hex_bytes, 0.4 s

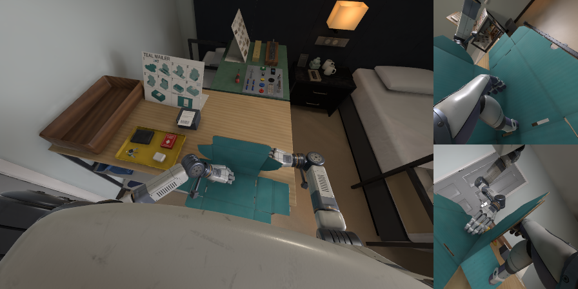R 200 628 308, -73 61 29, -67 -73 -16, 96, tips 16 -16 122, 21 107 124, 4 104 125, -12 104 122, -27 100 104. L 16 705 244, 3 98 18, -99 1 12, 80, tips 14 0 125, 20 -96 125, 4 -94 125, -12 -95 122, -27 -96 107. Base. Head 11 57. Camera 1602, 0 84 54, 100 0 0

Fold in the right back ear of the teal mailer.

7CA81D8648008008000C58048AE83A7FB7B081F7FF7F08007FF7BD8017FA7CE8248008008008008008002DD800800800800800800800800800800800800800800800800800800800800
